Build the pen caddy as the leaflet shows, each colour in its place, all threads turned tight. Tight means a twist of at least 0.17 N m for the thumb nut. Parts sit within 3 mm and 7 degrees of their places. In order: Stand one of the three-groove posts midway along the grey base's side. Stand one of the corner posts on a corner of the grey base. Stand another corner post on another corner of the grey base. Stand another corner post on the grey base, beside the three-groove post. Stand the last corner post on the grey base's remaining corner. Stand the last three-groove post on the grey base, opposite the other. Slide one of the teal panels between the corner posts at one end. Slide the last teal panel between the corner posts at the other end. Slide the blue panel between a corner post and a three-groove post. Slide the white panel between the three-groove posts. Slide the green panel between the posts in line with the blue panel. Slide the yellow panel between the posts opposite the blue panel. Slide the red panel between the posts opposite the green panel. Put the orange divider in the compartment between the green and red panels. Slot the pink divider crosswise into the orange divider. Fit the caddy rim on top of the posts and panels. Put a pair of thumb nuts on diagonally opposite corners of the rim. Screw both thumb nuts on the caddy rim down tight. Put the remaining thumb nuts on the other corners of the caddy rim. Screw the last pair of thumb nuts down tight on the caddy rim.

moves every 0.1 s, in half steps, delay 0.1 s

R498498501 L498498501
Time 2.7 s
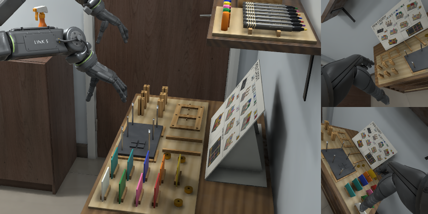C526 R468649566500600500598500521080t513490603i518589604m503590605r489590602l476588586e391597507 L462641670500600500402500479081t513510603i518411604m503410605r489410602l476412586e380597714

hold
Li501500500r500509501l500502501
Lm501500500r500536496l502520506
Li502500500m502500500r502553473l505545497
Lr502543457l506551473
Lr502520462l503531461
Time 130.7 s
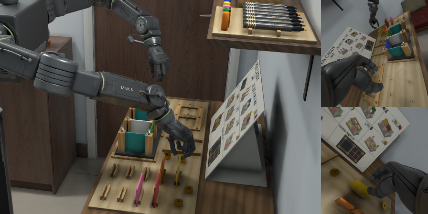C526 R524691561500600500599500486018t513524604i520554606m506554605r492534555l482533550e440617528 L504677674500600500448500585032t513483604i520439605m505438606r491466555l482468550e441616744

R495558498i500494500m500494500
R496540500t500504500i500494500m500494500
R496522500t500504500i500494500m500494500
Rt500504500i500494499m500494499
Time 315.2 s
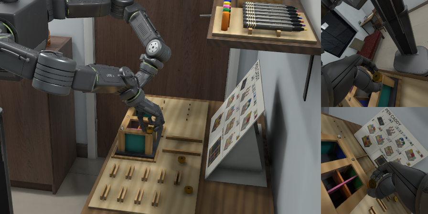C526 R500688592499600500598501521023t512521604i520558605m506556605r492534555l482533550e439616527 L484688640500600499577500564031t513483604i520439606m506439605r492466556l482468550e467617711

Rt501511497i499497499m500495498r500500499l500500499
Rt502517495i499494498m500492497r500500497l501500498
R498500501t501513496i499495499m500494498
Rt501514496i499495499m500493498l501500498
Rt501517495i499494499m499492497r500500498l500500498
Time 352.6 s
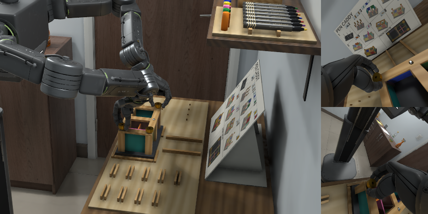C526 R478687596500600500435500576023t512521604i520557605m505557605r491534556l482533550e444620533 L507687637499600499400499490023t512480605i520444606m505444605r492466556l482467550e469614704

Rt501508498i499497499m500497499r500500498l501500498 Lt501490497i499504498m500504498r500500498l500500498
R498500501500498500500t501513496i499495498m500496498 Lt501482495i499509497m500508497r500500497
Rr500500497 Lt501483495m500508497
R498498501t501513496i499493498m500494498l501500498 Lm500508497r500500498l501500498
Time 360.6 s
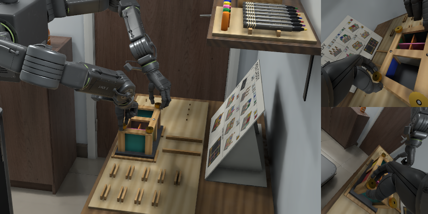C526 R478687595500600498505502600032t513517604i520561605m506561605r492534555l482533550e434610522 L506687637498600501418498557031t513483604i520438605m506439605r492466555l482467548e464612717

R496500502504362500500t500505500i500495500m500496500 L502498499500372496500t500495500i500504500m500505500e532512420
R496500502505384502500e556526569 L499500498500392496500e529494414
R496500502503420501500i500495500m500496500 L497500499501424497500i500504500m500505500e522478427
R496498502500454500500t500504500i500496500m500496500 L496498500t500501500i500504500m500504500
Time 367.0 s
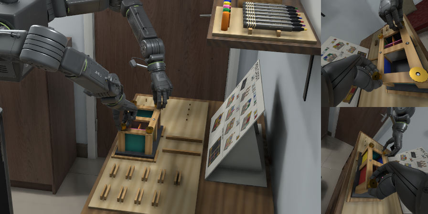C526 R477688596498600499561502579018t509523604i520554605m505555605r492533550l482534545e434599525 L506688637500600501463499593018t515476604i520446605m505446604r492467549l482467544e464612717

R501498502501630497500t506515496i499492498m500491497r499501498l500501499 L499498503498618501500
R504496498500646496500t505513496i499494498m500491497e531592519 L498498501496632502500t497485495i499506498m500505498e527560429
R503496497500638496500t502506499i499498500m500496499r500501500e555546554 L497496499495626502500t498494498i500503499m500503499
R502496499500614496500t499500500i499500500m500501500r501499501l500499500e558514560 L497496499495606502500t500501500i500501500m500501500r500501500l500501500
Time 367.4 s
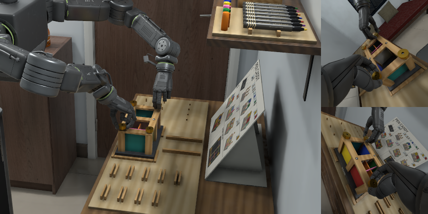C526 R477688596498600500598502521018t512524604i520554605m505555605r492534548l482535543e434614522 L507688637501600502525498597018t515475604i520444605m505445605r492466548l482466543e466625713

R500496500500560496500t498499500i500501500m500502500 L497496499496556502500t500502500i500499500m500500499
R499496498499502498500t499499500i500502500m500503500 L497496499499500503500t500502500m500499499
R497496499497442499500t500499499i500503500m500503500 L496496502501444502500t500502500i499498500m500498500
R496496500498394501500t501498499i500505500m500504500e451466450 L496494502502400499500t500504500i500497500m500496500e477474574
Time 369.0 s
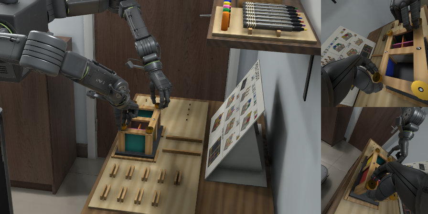C526 R478687596500600499534501594031t512517604i520561605m505561605r492534555l482533549e434602524 L506687637499600501436499577031t513483604i520439605m505439605r492467555l482467550e463614718

R497500497500378500500l500500501 L498500501499386498500
R496502500503356501500l500500501e552572551 L502500499498366496500e527526444
R496500502504358500500t500504500i500496500m500496500e566538573 L502498499498368496500t500496500i500504500m500505500e534502419
R497500503504378500500 L500498500500388496500e533478408
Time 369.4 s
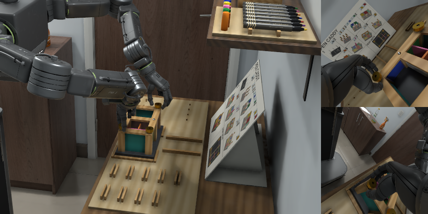C526 R478688595500600498469502595031t512517604i520561605m505561605r492534556l482533550e437617525 L506688637498600500403498526031t513483604i520439605m505439605r491467555l482467550e465618715

R497498503503412501500t500504500i500496500m500496500 L498498501501418497500t500496500i500504500m500505500e525470420
R496498502500448500500t500504500i500496500m500496500 L496498502501452497500t500497500i500504500m500504500
L496498502502476499500i500501500m500501500l500500499
Rt500503500i500501500 Lt501492498i500503499m500503498r500499498l500500498
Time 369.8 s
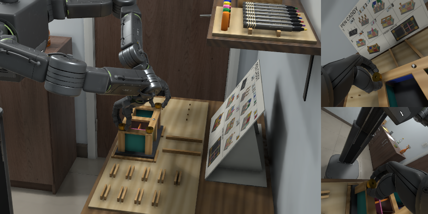C526 R478687596500600500430500571022t512521604i520557605m505556605r492534556l482533550e445620534 L507688637500600499401499483022t513479604i520444605m505444605r491467555l482467550e470615703

Rt501505499i500498499m500498499r500500499 Lt501486496i499506498m500506497r500500497
Rt501512497i499494498m500495498r500500498l500500498 Lt501485495m500506497l501500498
R498500501500502500500t502517495i499491498m500493497r500500497l501500498 L498498501500502500500t501484496i499508498m500508498r500500498l501499498
R498500501500522500500m500493497 L500498500500520500500r500500498e497484508
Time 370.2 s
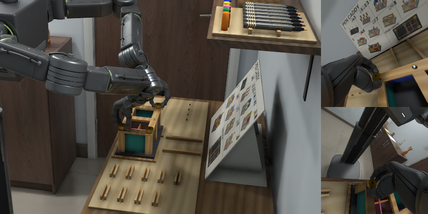C526 R478687596500600500427500568019t512523604i520556605m505555605r492534554l482533549e445620535 L506688637499600500402500479018t513477604i520445605m505446604r491467553l482467548e470614702

R497500499500548500500t502516495i499491498m500492497r500500498l501501498 L500498500501546497500r500500498l500500498
R497500499498586501500r500500498e461486447 L499498498500580500500r500500498l500500498
R497500499500618500500r500500498l500500498 L498498501500610500500i499506498m499506497r500500498e476476564
R497500499500638500500t503516495r500500498l500500498 L497498499500628500500
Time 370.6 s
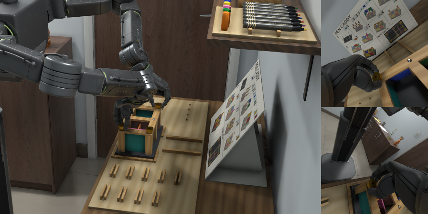C526 R478688596500600499444501583018t511524604i520555605m505554605r492534552l483533547e442619531 L507688637500600501400500500018t513477604i520447605m505447605r491466551l482467546e469612705

R497500499502644499500e450434452 L496498502498636501500t501486496i499505499m500505498r500499498l500499498
R497498499504624498500r500500498l500500498 L498498501497616499500t501486495e486464522
R498498501504596498500 L500498500495590498500t501486496i499508498m500507498
R498498501504572498500e507408530 L500498500497568497500t501486496m500508497r500499499l500499499
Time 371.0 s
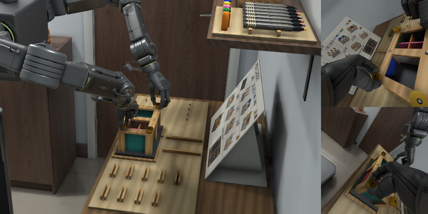C526 R478688596500600498524502597018t512524604i520555605m505554604r492533549l482533544e434609523 L506688637499600502429498571018t513475604i520445605m505445605r492466548l482465544e465606713

R496498500503560501500t503515496m499494498r500501499l500501499e510430533 L502498499497556497500e501494497
R493498503503554501500e498492501 L502498499499552498500r500499499
R494500505503560501500t502514496i498492498e478562462 L501498497499558498500t502486496r500499499e498578529
R495502502500584500500t503514496m500495498r499501499l500501499e469614446 L499498498500578500500e496618530
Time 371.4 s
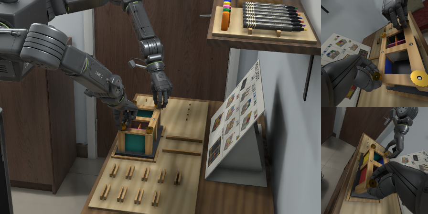C526 R477688596499600499555501583018t511524604i520554605m504554605r492534548l482534543e435598526 L507688637500600501456499590018t514477604i520446605m505447604r492465547l481465543e465604713

R499500498499612498500t506513496i499494498 L498498501500602500500t499486495i499506498m500504498
R501498497500634496500i499496498e512596501 L497498503498622501500t498485496i499504499m500502500
R503496497500646496500t505510498i499496499m500494499r500501500 L497498503496634502500t498489497i499504499
R502496499502632495500t500503500i499497500m500498500e560528559 L496496500495622502500t499497499i499503499m500502499
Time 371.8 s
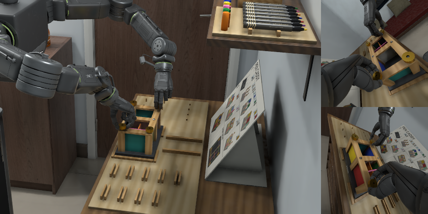C526 R477688596498600499593502537018t512524604i520555605m504555605r491535547l482535543e432615520 L507688637501600502510498599018t515476604i520445605m505446605r492464547l481465543e465621715

R502496499500606496500t497499500i500499500m500501500r500499500 L496496500495598502500t500502501i500502500m500502499
R500498500498548496500t497499500i500500499m500502500r500499500 L496496500496546502500t500503501i500501500m500501499
R497498499499490498500t499499500i500502500m500503500 L496496502500490500500t500503500i500500499m500499499
R496496500500430500500t500499499i500503500m500503500e467476462 L496496502503434501500t500503499i500499499m500498499e484486551
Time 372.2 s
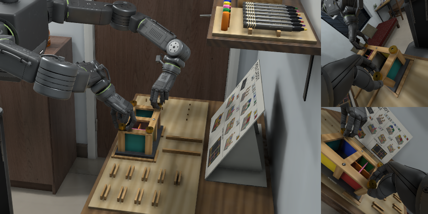C526 R478688596500600501599500488022t510521605i520555605m504556605r492535547l482535542e440619528 L507687637500600499554501584022t515479605i520444606m505446605r492464547l481465543e469627704

R496494500500388500500t500497499i500505500m500504500r500500501l500499501 L496494502503394501500t500505500i500496500m500495500r500500501l500500501
R496494500500368500500t501497500i500505500e452444458 L496494502500378500500t499503500i500495500m500494501r500501503l501502502e476450572
R496496500500364500500t502498500r500499505l500499503 L496496502497374499500t498501500l501503503
R498496501504380498500m501501500r500499504e498402514 L496496500496390500500r500501505l500501503
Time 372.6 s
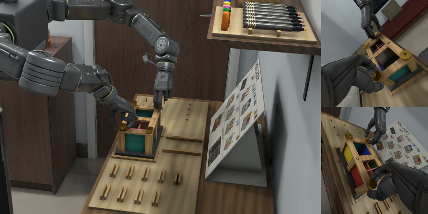C526 R477688596498600499589502545030t510518604i520560605m504560605r492534548l482534543e434614521 L507687637501600502501498600030t514483605i520440605m505440605r492465549l482466544e466623714

R502494499505404498500l501499505e521396546 L495496498496412500500r500501504l500500502
R507492497505428496500r500500502e525412550 L495496498496432500500r500500503l500500501e498462501
R510492498502442495500e511474519 L495496498496444500500r500500502l500500501e498494505
R506494499500446496500r500500502e494544483 L496498500497448499500r500500502l500500501e499520512
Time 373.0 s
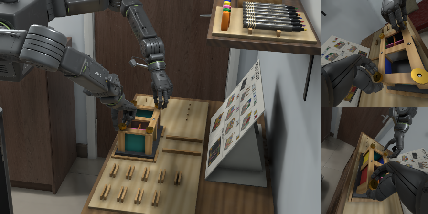C526 R477688596498600499553501585030t512518604i520561605m505561605r492534553l482533548e434599525 L507687637500600501454499589031t513483604i520438605m505439605r492466553l482467547e464612717

R501496502501442497500r500500502l500500501 L497498499500444500500l500500501
R497498499501416502500l500500501e492624468 L497500499500422500500l500500501
R497498497501386502500l500500501 L499498498500394500500r500500501l500500501
R495500498503362501500r500500501 L502498499499370498500l501501502
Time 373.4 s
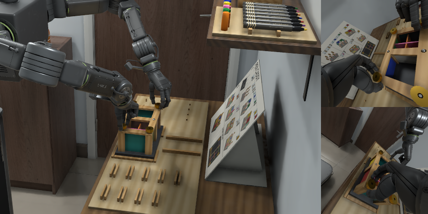C526 R478687596500600498525502597030t512518604i520561605m505561605r492534555l482533549e434608522 L506687637499600501430499572031t513483604i520438605m505439605r492466555l482467548e463615718

R496500502505352502500t501501500i500499500m500498500e560554565 L502498499498362496500t500498500i500501500m500502500e532518426
R497500503505366502500t501504500i500496500m500495500 L500500500500376496500t500495500i500504500m500505500e534496414
R497498503504394500500e556504569 L500500500500402496500
R496498502502452499500i500496500m500495500 L498498501501454497500t500496500i500504500m500505500
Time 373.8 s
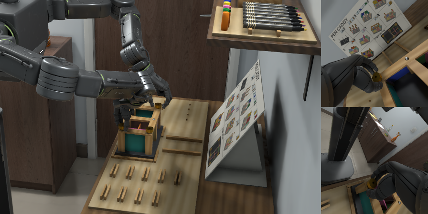C526 R478688596500600499444500583026t513520604i520559605m505558605r492533556l482533550e441620529 L507688637499600500400499501026t513480604i520441605m505442605r492466556l482468550e467618710

R496498502499512498500t500503500i500496500e502486499 L496498502501510497500t500501500i500504500e501492502
R497500499497572499500m500499500 L496498502502566499500
R497500499498614501500t500499500i500501500e450472439 L496500502502606499500t500494499i499500500m500502499e475480562
R497498499500636500500t501505499i500498499m500496498r500500499 L498498501500628500500t501488497i499502499m500504498r500500497l500499498
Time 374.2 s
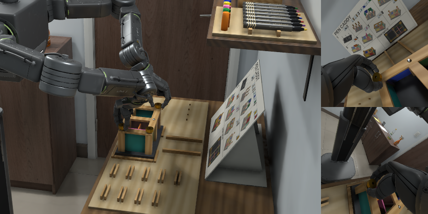C526 R478688596500600499451501587021t512522604i520556605m505556606r492533556l482533550e442619531 L507688637500600501400500508022t513480604i520445605m505445605r492466556l482468550e468617707

R499498498502644499500t501512497i499494498m500493497r500500497l500500498e451432454 L496498502498634501500t501482495i499505498m500507497l501500498e478460547
R498496501504622498500t502516496i499491498m499490497l501500498 L498496501497614499500i499507498m500508497l501500498
R498494501505592498500m499491497 L500496500497586497500i499508498m500509497r500500498l500500498
R498496501504566498500t501515496i499491498m499491497r500500498l501500498 L502496499497562497500m500510496r500500498l500500498
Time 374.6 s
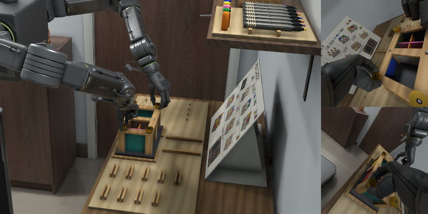C526 R478688596499600498523502597018t513524604i520555605m505554605r492533553l482533548e434609523 L506688637499600502429498570018t514475604i520444605m505445605r492466553l483467548e465611716

R496496502502554499500r500500498e515416544 L502496499497550499500r500500498l500500498
R495496502503548501500t501515495r500500498l500500498 L500496500497544499500m500509497r500500498l500500498e502510499
R493496503503546501500t501512496i498493498m500495498r500500498l500500498 L500496500499544498500
R493498503503556501500t501508498i498495499m501497499r500500498 L499496498500554500500t499487496i499506498m500507497r500500498l500499498e498566516
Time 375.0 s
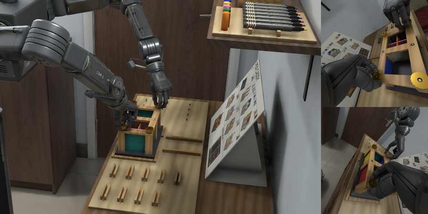C526 R478688595499600499552501585017t512524604i521555605m504553605r492533551l483533546e436597528 L507688637500600500452500588018t514476604i520445605m505446605r492466550l482467545e464609715

R496498502500584500500t503510498m501496499r500500498l500500498 L499496498500576500500t498486495r500500498
R500496500499612498500t504512497m500494498r500501498l500501498 L498496501500602500500t497484495r500499498
R502496499498636496500t504513497i499494498m500491497e517590503 L496496502498624501500t497483495l500499499
R502496499500644496500t503509498i499496499m500493498e546556538 L496496502496634502500t498488497i499505499m500505498
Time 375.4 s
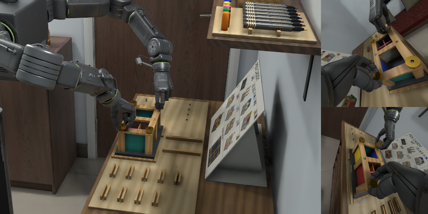C526 R477688596497600499585503553018t511524604i520555605m505556606r492534548l482533544e432609521 L507688637501600502494498600018t515476604i520445604m506447604r492466548l482466543e464619717

R502496499502630495500t500503499i500498499m500498499r500500501l500500501e560524559 L497496499495620502500t499497499i500502499m500503499
R500496500500600496500t499499500i499500500m500501500r500499501l500499501 L497496499495594502500t500502500i500501500m500501500r500501501l500501501
R499496498498542496500t499499500i500501500m500502500 L496494500496540502500t500503500i500500499m500500499
R497496499499484498500t500500499i500503500m500503500 L496494500500484500500t500503500i500499500m500499500
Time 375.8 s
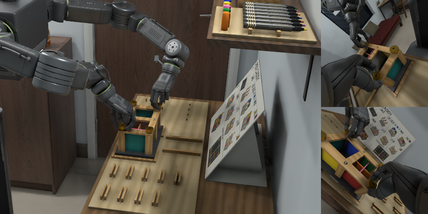C526 R478688596499600501599501489021t510521604i519555605m505555605r492533549l482533544e440616528 L507688637500600499553500585021t515478604i520443605m506445605r492466548l482466543e468627705

R496496500498426501500t501499499i500503500m500504500e463476462 L496494502502428499500t500503500i500498500m500498500e483482558
R496494500500386500500t501497500i500505500m500506500r500500501l500500501e450456452 L496494502502392499500t500503500i500497500m500497500
R496496500500368500500t502496500i500504500m500504500r500500503 L496496502500376500500m500497500
R496496500502364499500t502498501l500501503e471426485 L496496502497374499500t499502500m500496500r500500502l500500501
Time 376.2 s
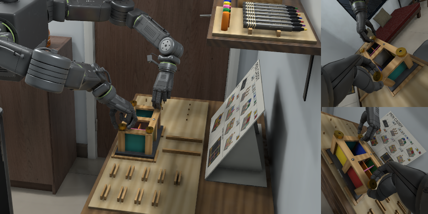C526 R477688596499600500596502528028t511519604i520559605m505561605r492533550l482533545e436613524 L507687637501600502518498598026t515481604i520441604m506443605r492466549l482467544e467624711

R497496499504384498500l500500503 L496496500496394500500t498501500r500500503l500500503
R502492499505414498500i500501500r500500502 L495496498494422501500i500499501r500501503
R505492498503440497500r500501503l501499502e527414560 L495496498496444500500m500499501r500500502l501501504
R508494499500456496500l500500501e518454536 L496498500498456501500i500499501r499500504e499478498
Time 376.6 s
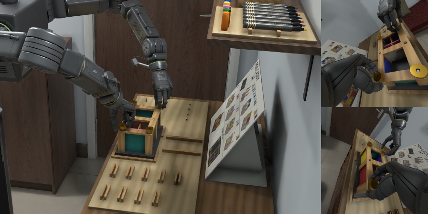C526 R477688596498600500561501579031t512517605i520561605m505562605r492533553l482533548e434600525 L507687637501600501462499592030t513482604i520440605m506440605r492467552l482467547e464614717

R506496499500460496500r500500502l500500502 L496498500498460501500m500499500l500500503
R501498502501460497500 L496498500498462501500r500500502l500500501e496518511
R496498500500458500500e485590456 L497498497500462500500l500500501
R496498500501450502500 L497498499500454500500
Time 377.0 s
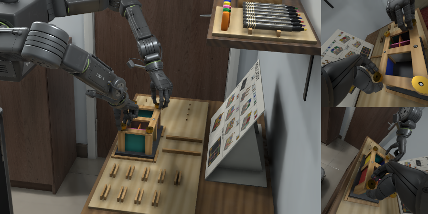C526 R478687596500600499541501591031t512517605i520561605m505562605r492533555l482533550e435598527 L507687637500600500442500582031t513482604i520439606m506439605r492467555l482467550e464612717

R497498497500420500500 L497500499502424499500
R497500499500386500500 L498500501500392500500
R496500500503360501500e523564516 L500498500499370498500e523534450
R496500502505354502500t500504500i500497500m500496500 L502498499498364496500t499498500i500505499m500503500e534512421
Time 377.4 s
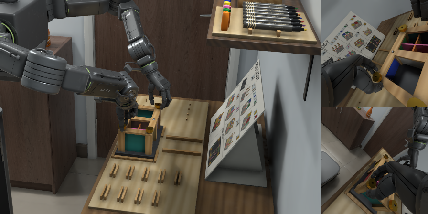C526 R478687595500600498505502600031t512517605i520561605m505562605r492533555l482533550e434613522 L506687637499600502418498557031t513482604i520439606m506439605r492467555l482468550e464616717

R497500503505372502500t500506500i500496500m500495500 L500500500500380496500t499496500i500506499m500505500e533486413
R498500505503398501500i500496500m500495500 L500498500500406496500i500506500e528468412
R497500503500436500500t500504500i500496500m500495500 L496498502503442497500t500497500m500505500
R496498502t500501500i501500500m500499500 Lt500501500i499499500m499500500
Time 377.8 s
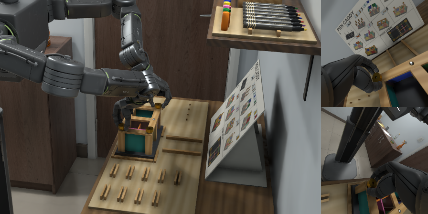C526 R478688596500600500433500574022t513522605i520558605m505557606r492533555l482533550e443620532 L507688637500600500401500488023t512480604i520445605m506443605r492467555l482468550e469616705

Rt501507498i500498499m500497498r499501499l501500499 L496498502t501496499i499500499m500501499l500500499
Rt501515495i499495498m500495497r500500498l501500498 Lt501489497i499504498m500504498r500500498l500500498
Rt501518494i499493498m500492497r500500497 Lt502482495i499509498m500508497l501500498
Rl501500498 Lr500500497l501499498
